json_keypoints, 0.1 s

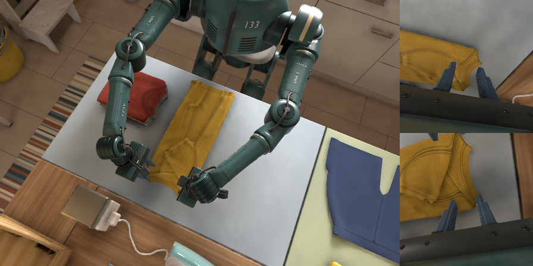R 626 -67 57, -9 34 -94, 100 2 -8, 37. L 620 66 55, -8 -34 -94, 100 -2 -8, 40. Base. Camera 774 167 978, -35 -14 -93, -42 91 2
{"right": {"points": [636.4, -107.7, 169.0, 597.8, -67.2, 59.1, 654.4, -66.2, 54.3]}, "left": {"points": [630.0, 106.4, 167.2, 649.9, 65.5, 52.2, 590.5, 66.7, 56.9]}, "base": [0.0, 0.0, 0.000]}

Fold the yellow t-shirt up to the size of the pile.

{"right": {"points": [636.4, -107.8, 166.0, 597.8, -67.2, 56.1, 654.4, -66.2, 51.3]}, "left": {"points": [630.0, 106.5, 164.2, 649.9, 65.5, 49.2, 590.5, 66.7, 53.9]}, "base": [0.0, 0.1, 0.000]}
